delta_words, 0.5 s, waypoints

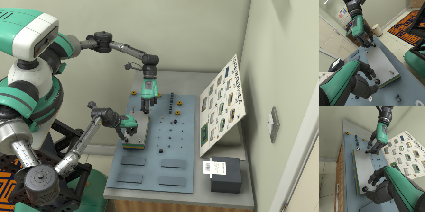R -160 987 953, 0 100 0, 72 0 70, 21, tips 15 29 125, 24 64 125, 6 66 125, -10 42 60, -22 41 55. L -81 995 1136, -1 100 -1, 7 1 100, 19, tips 16 -29 125, 24 -64 125, 6 -63 125, -10 -41 58, -22 -41 53. Base. Camera 1080, -1 66 75, 100 2 0

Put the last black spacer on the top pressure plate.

R right 97 down 2 near 16 tipaway 0 open 3t500498499i500503500m500500500r499500504l500500502 L right 88 down 12 near 15 tipaway 1 ccw 24 open 4t500502500i500498500m501497500r500501507l501502504 B500500500
